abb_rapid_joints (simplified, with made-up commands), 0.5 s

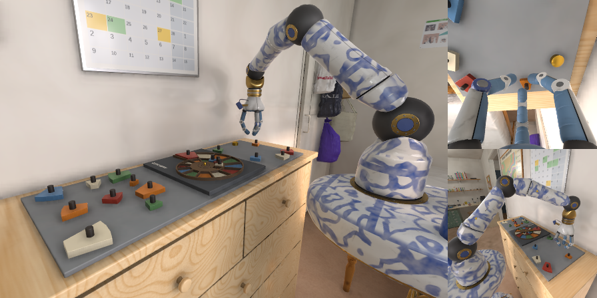R joints -11 42 -44 82 30 68 -1, 565 -146 81, -1 0 -100, 81 -58 -1, 23, tips 0 -20 146, 17 10 146, -17 10 146. Torso joints 536. Base. Camera 26 662 266, 63 -73 -27, -75 -66 2
MoveAbsJ [-11.4,42.4,-43.9,82.2,30.3,68.1,-0.9], v10, fine, tool0;
g_MoveTo 23.1;
Set_thumb [0.0,-19.9,146.2];
Set_index [16.9,9.6,146.4];
Set_middle [-16.8,9.6,146.1];
Set_torso [535.6];
Set_base [0.0,0.0,0.0];

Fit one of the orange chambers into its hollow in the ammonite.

MoveAbsJ [-4.2,45.3,-41.7,76.5,30.2,69.4,-9.7], v100, fine, tool0;
g_MoveTo 23.4;
Set_thumb [0.0,-20.0,146.2];
Set_index [17.5,9.5,146.3];
Set_middle [-16.9,9.6,146.1];
Set_base [-0.1,0.1,0.0];
